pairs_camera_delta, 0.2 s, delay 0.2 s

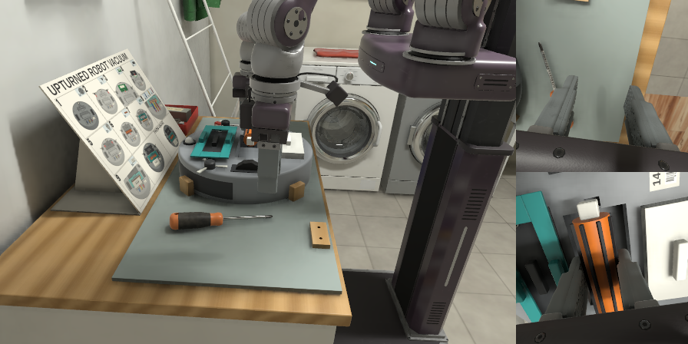R -12 -117 903, -3 89 46, 100 5 -3, 34. L 18 5 570, -3 89 46, -14 45 -88, 52. Base. Camera 436, 3 -89 -46

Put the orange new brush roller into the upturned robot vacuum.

R: position x=+0 y=+21 z=+8 rotation rx=-3.3 ry=+2.0 rz=-3.0 grip=-10 | L: position x=+0 y=+0 z=+0 rotation rx=+0.0 ry=+0.0 rz=+0.1 | base forward=+0 left=+0 turn_left=+0.0
